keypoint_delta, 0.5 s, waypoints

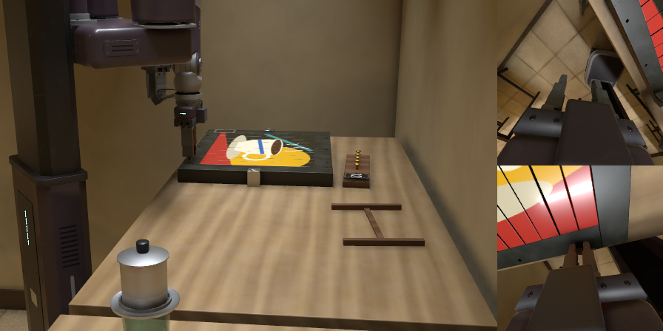R -154 398 1589, 0 100 0, -18 0 -98, 13. L -275 297 1873, 0 100 0, 55 0 -83, 50. Base. Camera 456, 0 26 96, 100 0 0

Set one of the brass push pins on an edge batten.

R500507500497501488502501513 L500500500 B500500500
